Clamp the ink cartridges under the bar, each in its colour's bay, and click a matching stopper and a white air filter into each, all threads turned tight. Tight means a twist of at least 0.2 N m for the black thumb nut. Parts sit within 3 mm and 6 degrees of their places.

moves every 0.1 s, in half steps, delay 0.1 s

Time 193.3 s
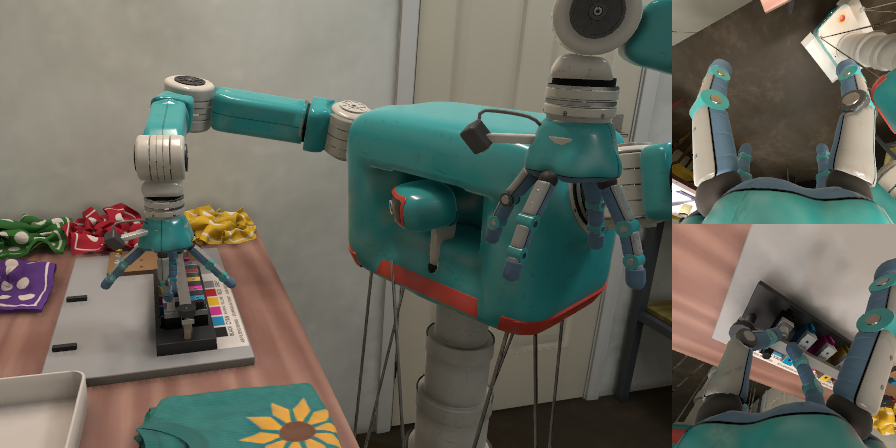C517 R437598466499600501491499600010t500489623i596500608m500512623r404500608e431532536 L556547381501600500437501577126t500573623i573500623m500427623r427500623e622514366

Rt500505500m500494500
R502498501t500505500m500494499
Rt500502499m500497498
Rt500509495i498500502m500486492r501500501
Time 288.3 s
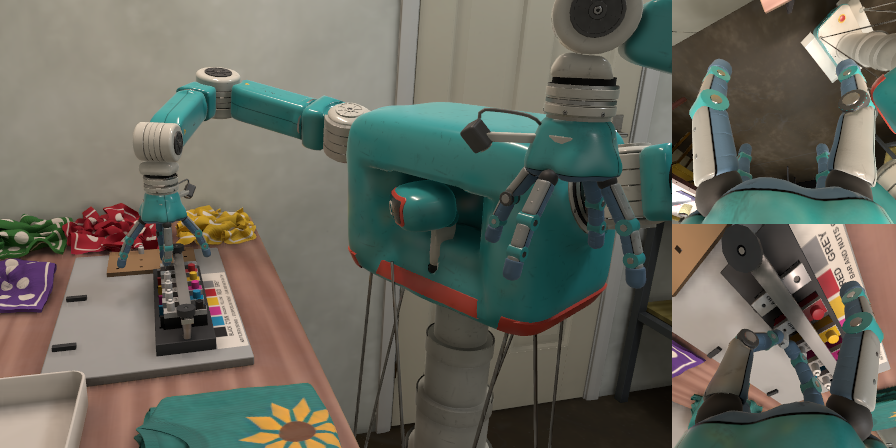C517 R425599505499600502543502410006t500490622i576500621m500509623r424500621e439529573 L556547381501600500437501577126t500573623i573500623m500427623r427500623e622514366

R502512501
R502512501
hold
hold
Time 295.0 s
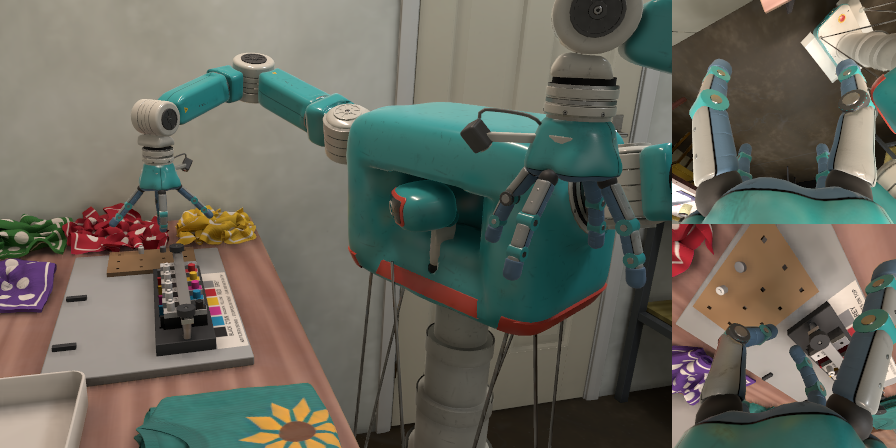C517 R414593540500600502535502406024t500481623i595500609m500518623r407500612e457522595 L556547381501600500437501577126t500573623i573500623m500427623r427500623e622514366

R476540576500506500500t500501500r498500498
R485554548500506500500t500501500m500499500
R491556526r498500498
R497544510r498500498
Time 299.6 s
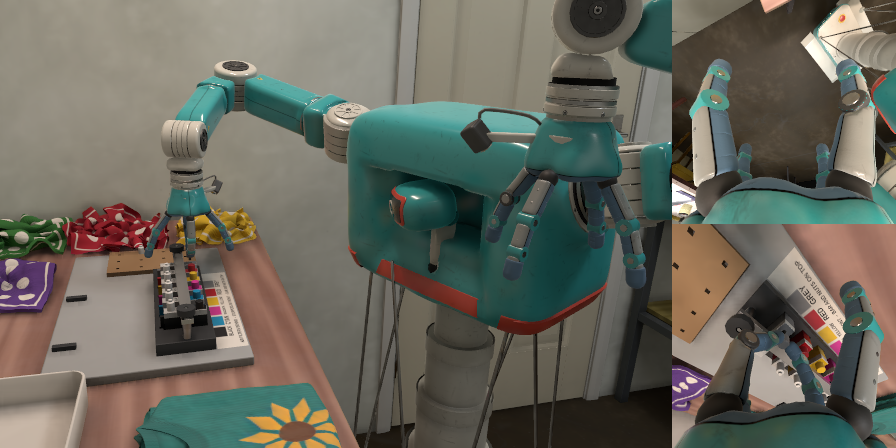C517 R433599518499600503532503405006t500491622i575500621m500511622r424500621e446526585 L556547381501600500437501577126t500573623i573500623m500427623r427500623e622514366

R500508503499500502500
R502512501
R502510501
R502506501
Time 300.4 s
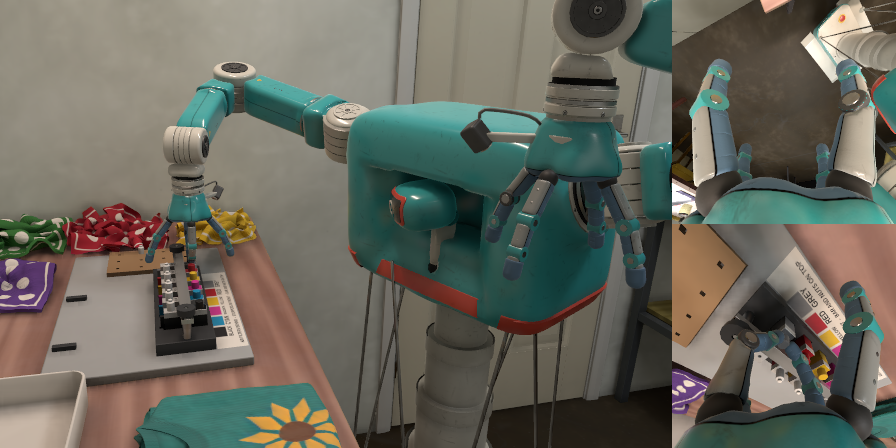C517 R433602518499600502532503405006t500491622i575500621m500511622r424500621e446527585 L556547381501600500437501577126t500573623i573500623m500427623r427500623e622514366

Rt500501500m500499500
R500498500t500499500m500501500
Rt500498500m500502500
Rt500497499m500503499
Rt500496499i501500499m500503499r499500499
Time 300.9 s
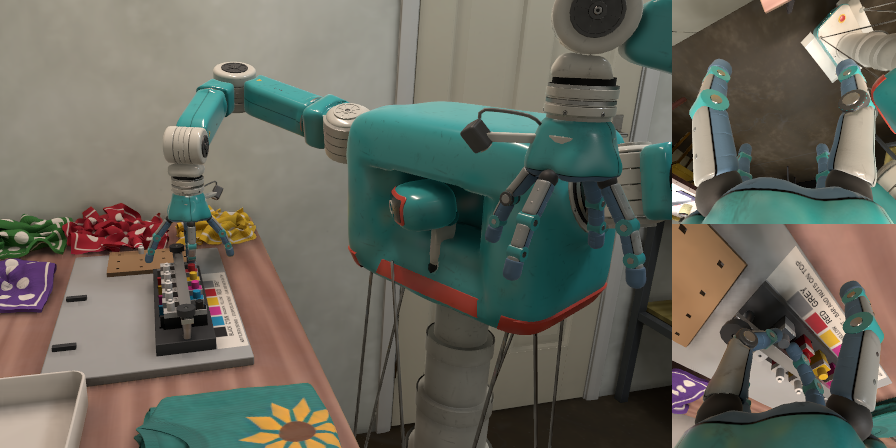C517 R433602518499600502532503405012t500488623i575500621m500513623r424500621e446527585 L556547381501600500437501577126t500573623i573500623m500427623r427500623e622514366

Rm500503500
Rt500497501i511500495r491500495
Rt500498501i512500494m500502501r489500494
Ri514500491r486500491
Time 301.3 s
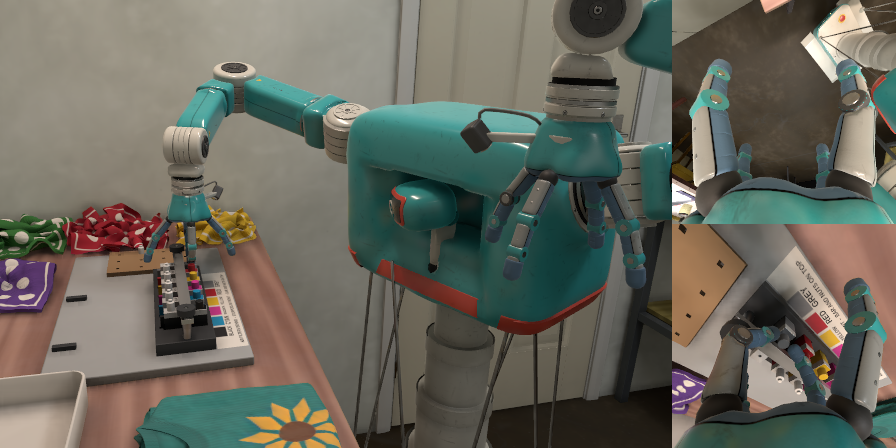C517 R433602518499600502532503405018t500484623i582500619m500516623r419500619e446527585 L556547381501600500437501577126t500573623i573500623m500427623r427500623e622514366

R500490500t500499500i511500492r491500494
R498480499r493500495
R497478500i505500496r496500497
R499486502r496500497
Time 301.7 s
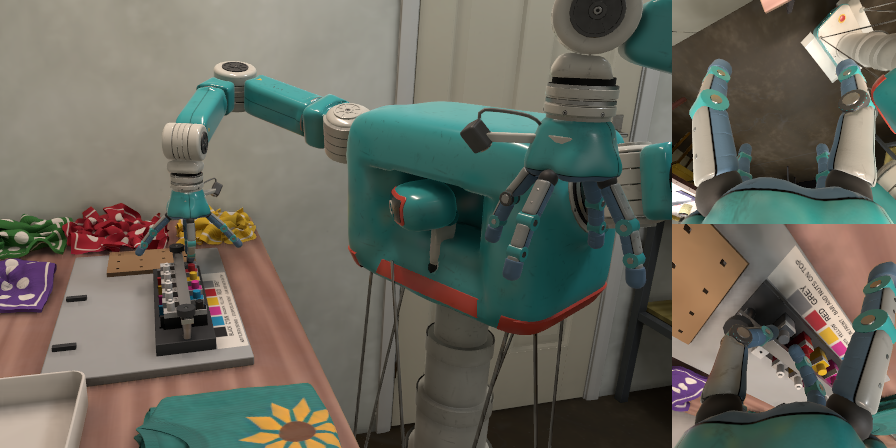C517 R433600518499600502532502405020t500483623i594500610m500517623r408500611e446527585 L556547381501600500437501577126t500573623i573500623m500427623r427500623e622514366

hold
Ri501500499r497500498
hold
Rt500504500m500495500
hold
Rt500504500m500495500
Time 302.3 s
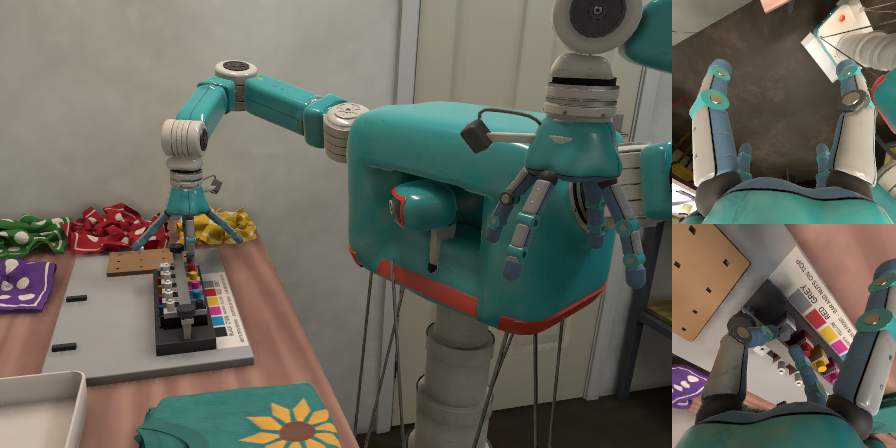C517 R433599518499600502532502405019t500484623i596500608m500516623r403500608e447526585 L556547381501600500437501577126t500573623i573500623m500427623r427500623e622514366

Rt500504500m500495500
R503498500t500504500m500495500
Rt500504500m500494500
Rt500505500m500494499
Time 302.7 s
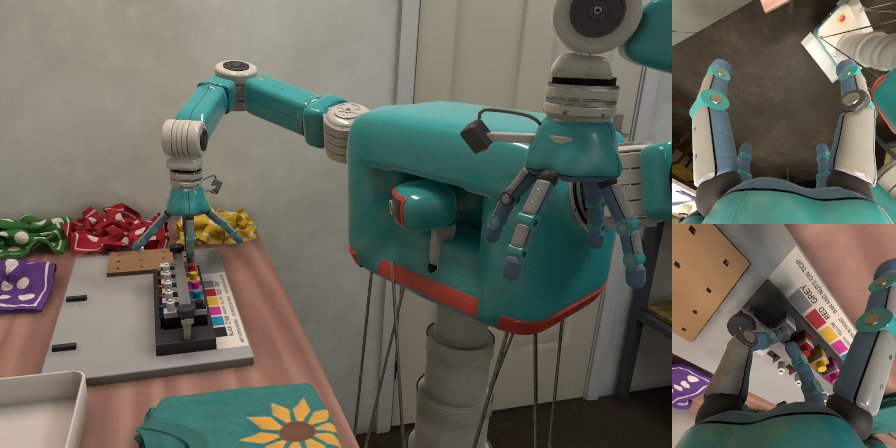C517 R433599518499600502532502405008t500489623i596500608m500510624r403500608e446526585 L556547381501600500437501577126t500573623i573500623m500427623r427500623e622514366

R500500500t500504500m500494499
Rt500505500
R502502501t500503499m500496498
R502502501t500513492i497500503m500481487r502500502
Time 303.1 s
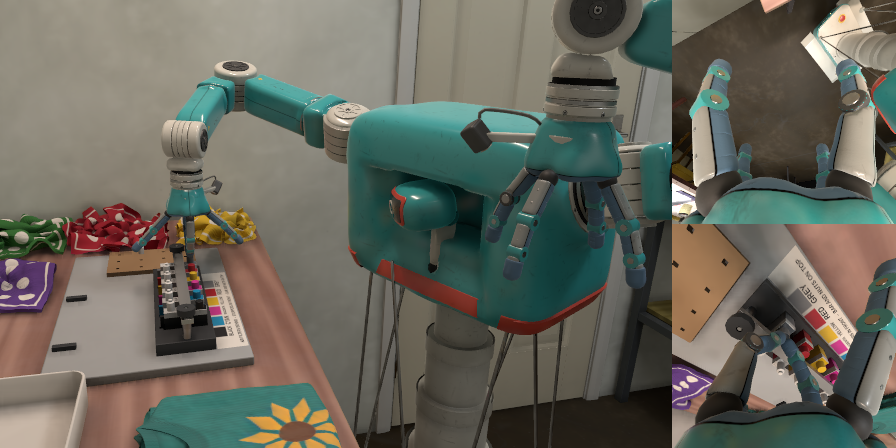C517 R433599518499600502532502405000t500494623i596500608m500505623r403500608e446527585 L556547381501600500437501577126t500573623i573500623m500427623r427500623e622514366

R500504503501500498500t500508495i495500504m500487493r506500505
R500508503t500508495i495500504m500487493r507500505
R500512503t500519486i495500504m500473478r506500505
R499518504501502498500t500528475i495500504m500463460r505500504
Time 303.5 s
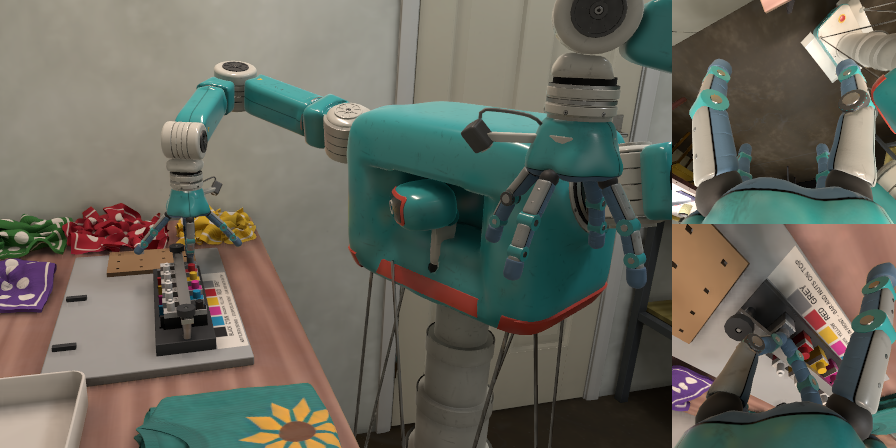C517 R433600518499600502532503405000t500495623i592500612m500503623r408500612e446527585 L556547381501600500437501577126t500573623i573500623m500427623r427500623e622514366

R499524504t500529474i495500504m500462458r506500504
R501528506501500496500t500527476i494500504m500464462r504500503
R501530506t500524481i494500504m500468470r503500502
R501532506t500520485i496500502m500472476r502500501
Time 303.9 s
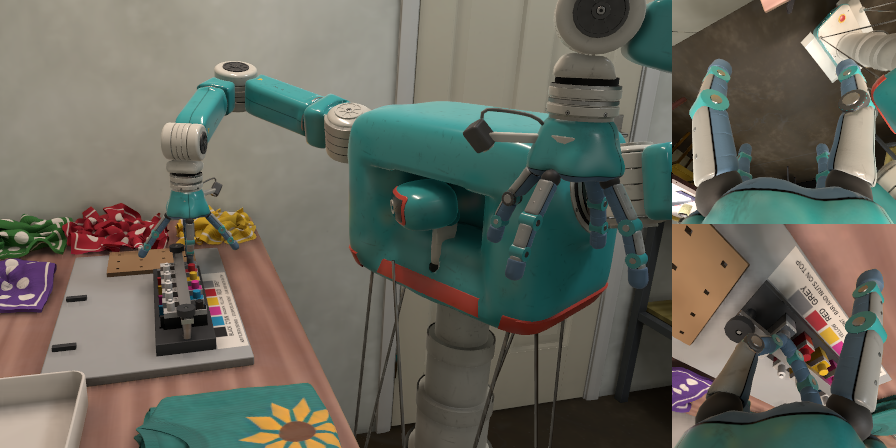C517 R433600518499600502531502405000t500496622i587500616m500502621r414500617e446527585 L556547381501600500437500577126t500573623i573500623m500427623r427500623e622514366

Rt500517489m500476482r499500499
Rt500513493m500482488r499500499
Rt500509496i502500499m500488493
Rt500505498i504500498m500493497r499500499
R501518506t500507497i505500497m500492497r497500498
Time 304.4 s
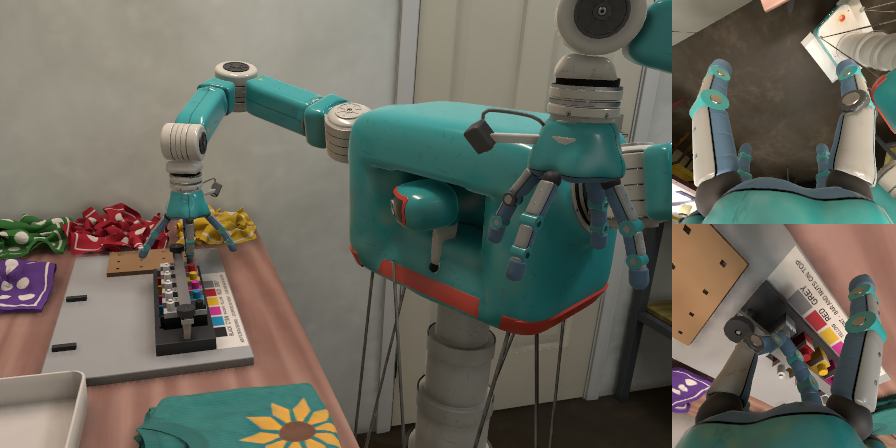C517 R433601518500600502531502405000t500495622i584500618m500502621r415500617e446527585 L556547381501600500437500577126t500573623i573500623m500427623r427500623e622514366

R502498501500500500500t500508496m500490495
R503488500m500489494
R503488500t500510494m500487493
Rt500511494m500486491
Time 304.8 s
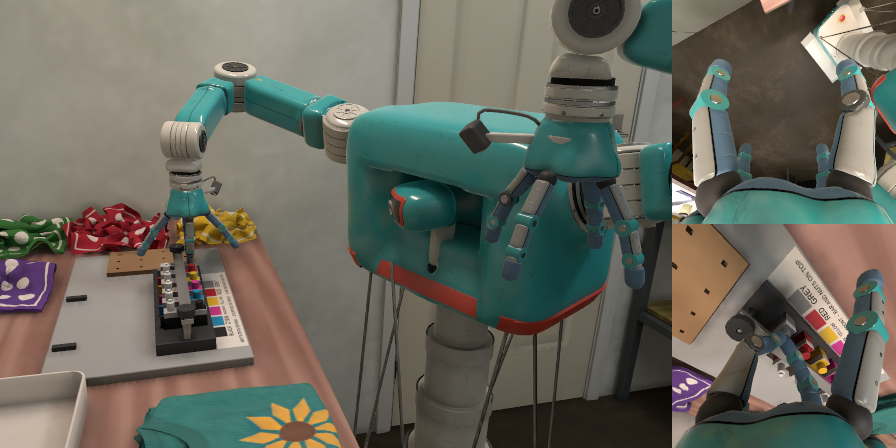C517 R433599518500600502531502405000t500494623i588500615m500503622r412500615e446527585 L556547381501600500437501577126t500573623i573500623m500427623r427500623e622514366

Rt500512493m500484490
Rt500513492m500483488r501500500
R499490502t500510493m500486490r500500499
R498474503t500502497i504500497m500497496r496500497
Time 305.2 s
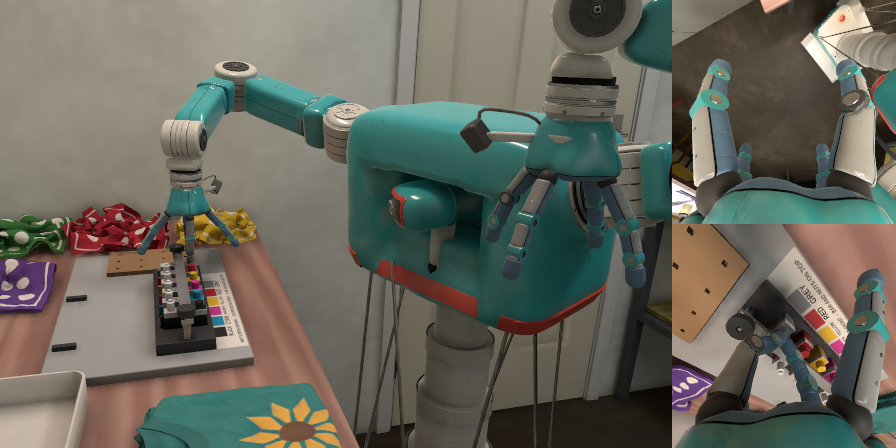C517 R433599518500600502531502405000t500494623i588500615m500502622r413500615e446527585 L556547381501600500437501577126t500573623i573500623m500427623r427500623e622514366

R483470517t500492499i507500494m500510500r492500494
R459476544t500489500i508500494m500514501r492500494
R437486568t500491501
R426494580500502500500
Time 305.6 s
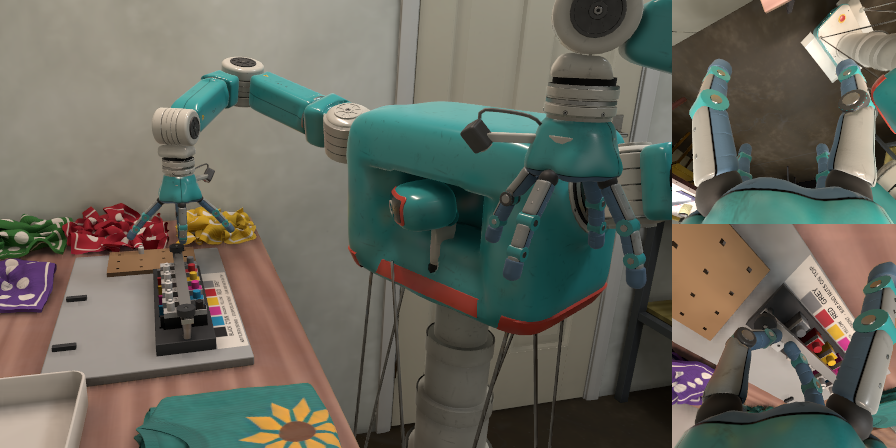C517 R427594524500600502531502405012t500486622i595500610m500511622r406500610e449525588 L556547381501600500437501577126t500573623i573500623m500427623r427500623e622514366

R422498582
R422498582
R423504580502502501500
R426512580
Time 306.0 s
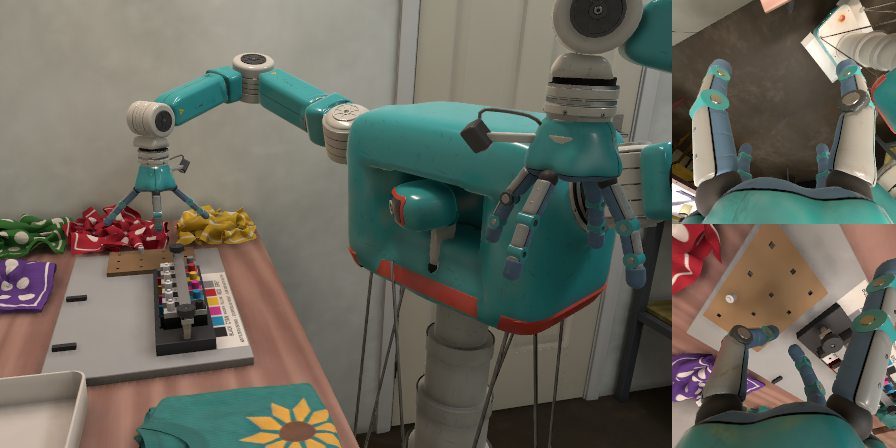C517 R410594542500600502530502405020t500483623i596500608m500516623r404500609e455523594 L556547381501600500437501577126t500573623i573500623m500427623r427500623e622514366

R438528566
R456546545
R474550526500502500500
R489542512
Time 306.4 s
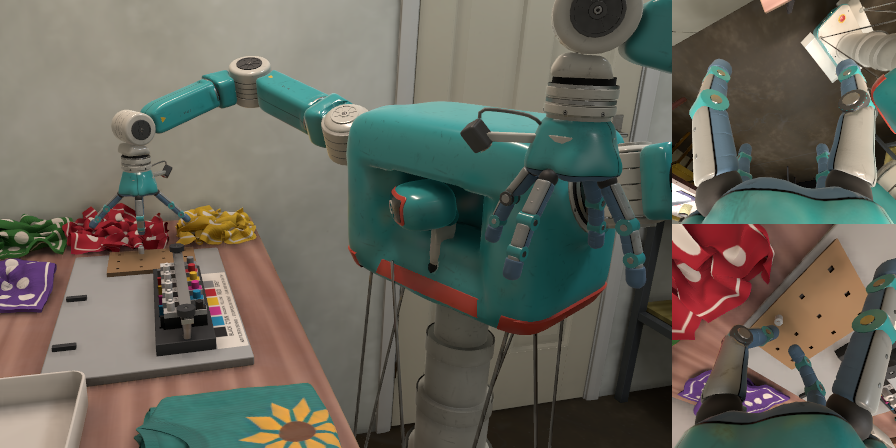C517 R399601555501600503530502404020t500483623i596500608m500517623r404500609e454525594 L556547381501600500437501577126t500573623i573500623m500427623r427500623e622514366

R499528504
hold
hold
R500498500
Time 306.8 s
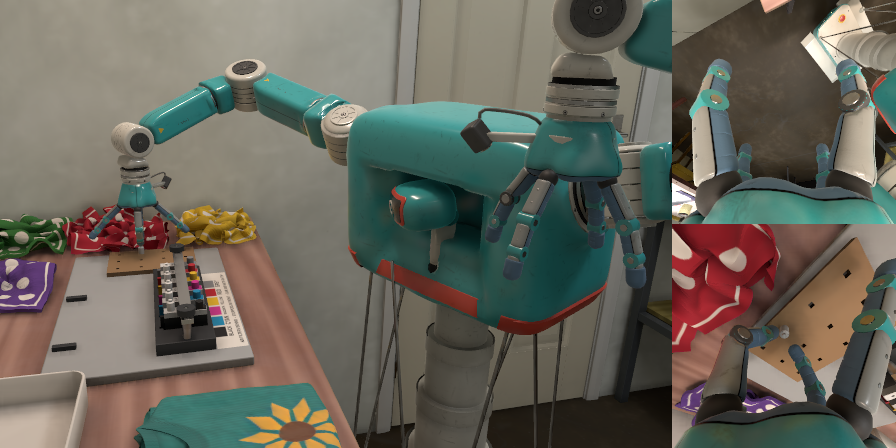C517 R398607556501600503529502404020t500483623i596500608m500517623r404500609e452527593 L556547381501600500436501577126t500573623i573500623m500427623r427500623e622514366

hold
R500504500
R503512500
R503518500
R500520500
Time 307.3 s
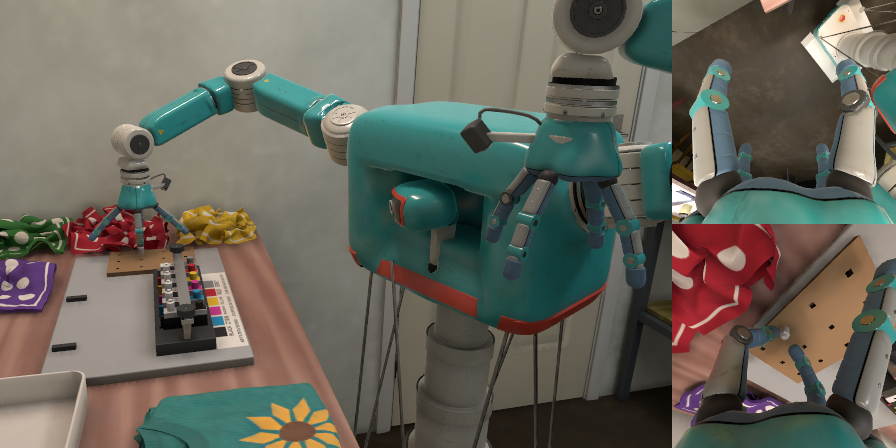C517 R398608556501600503529502404020t500483623i596500608m500517623r404500609e452527593 L556547381501600500437501577126t500573623i573500623m500427623r427500623e622514366

R499514502
hold
hold
R502498501
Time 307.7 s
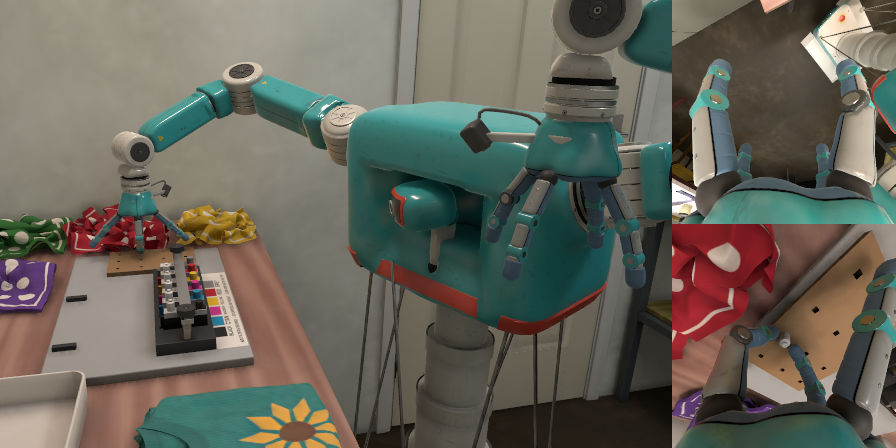C517 R398611556501600503529502404020t500483623i596500608m500517623r404500609e451528592 L556547381501600500437501577126t500573623i573500623m500427623r427500623e622514366

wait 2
R502498501499496502500t500504500m500496500
R502498501499492502500t500505500
Rt500505500m500495500
R500496500t500505500m500495500
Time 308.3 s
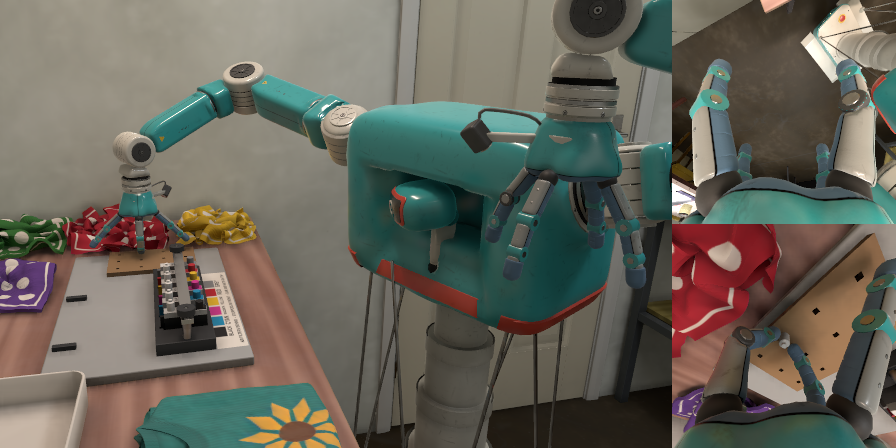C517 R398612556500600502532502405015t500486623i596500608m500514623r404500609e452528592 L556547381501600500437501577126t500573623i573500623m500427623r427500623e622514366

Rt500505500m500495500
Rt500504498m500494497
Rt500511493i498500502m500482489r503500503
Rt500518486i495500504m500473479r505500504
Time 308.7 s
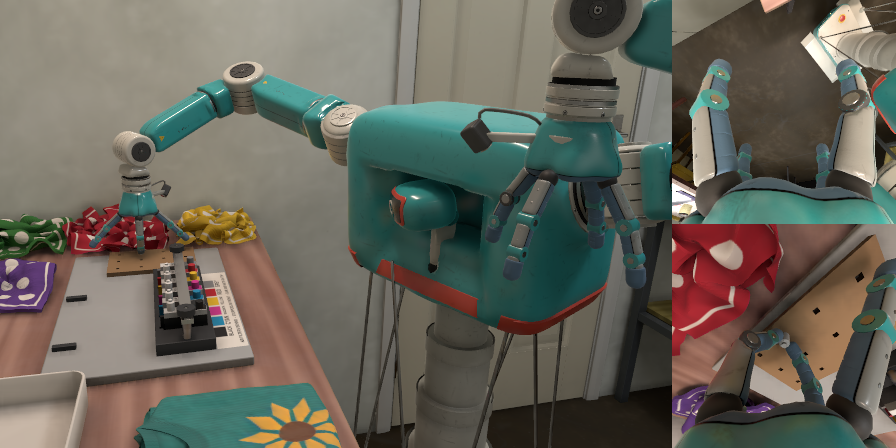C517 R398611556500600502532502405009t500490624i596500608m500512624r404500609e452528592 L556547381501600500437501577126t500573623i573500623m500427623r427500623e622514366

R502496501t500521485i495500505m500471477r505500504
R502480501i495500504r505500504
R502462497i495500504r505500504
R511442481i494500504r506500504
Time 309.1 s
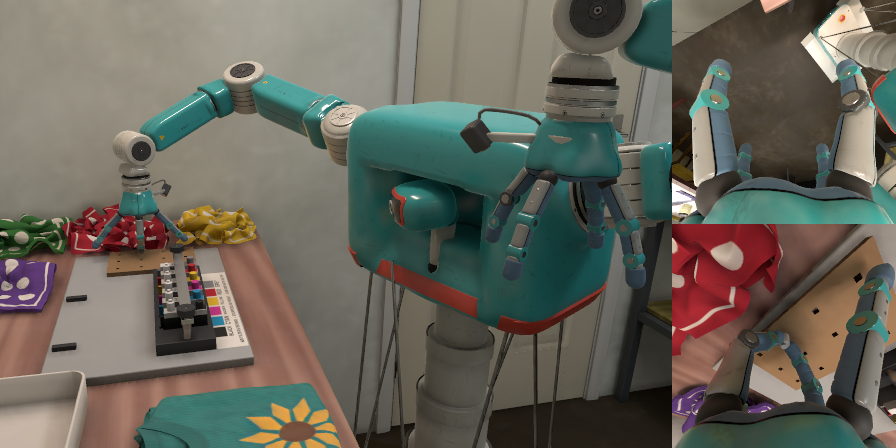C517 R398610556500600502532502405006t500491622i591500613m500510622r409500613e452528593 L556547381501600500437501577126t500573623i573500623m500427623r427500623e622514366

R525432461r506500504
R543448435i498500501r506500504
R555470412r506500503
R562488399e477500474
